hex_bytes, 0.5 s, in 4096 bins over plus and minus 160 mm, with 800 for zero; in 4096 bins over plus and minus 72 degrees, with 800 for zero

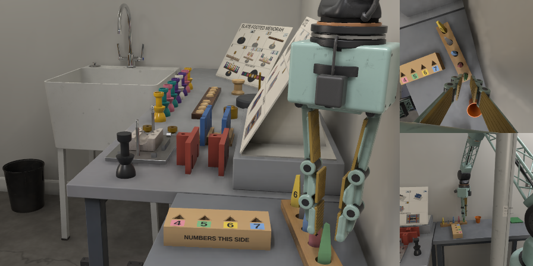R 182 288 572, 0 100 0, 85 0 -53, 26. Camera 375, 0 28 96, 100 -1 0

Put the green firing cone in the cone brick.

7FA8019868047FC7F8DAC
